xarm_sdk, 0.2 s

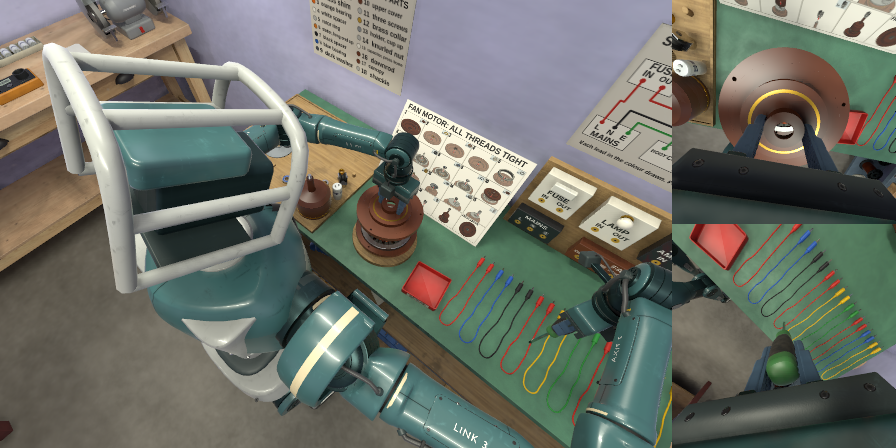R 401 -508 272, 0 0 -100, 89 -46 0, 29. L 452 -42 194, 0 0 -100, 1 -100 0, 51. Base. Camera -10 -288 928, 36 37 -85, 67 -74 -3
right.set_servo_cartesian([401.1, -508.1, 271.8, -179.8, 0.0, 62.9])
right.set_gripper_position(223)
left.set_servo_cartesian([452.4, -42.5, 194.3, -180.0, 0.2, 0.8])
left.set_gripper_position(393)
base.move(0.0, 0.0, 0.0)

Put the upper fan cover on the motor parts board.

right.set_servo_cartesian([400.9, -508.0, 272.2, -179.8, 0.0, 62.9])
right.set_gripper_position(3)
left.set_servo_cartesian([452.4, -42.5, 213.3, -180.0, 0.2, 0.8])
left.set_gripper_position(312)
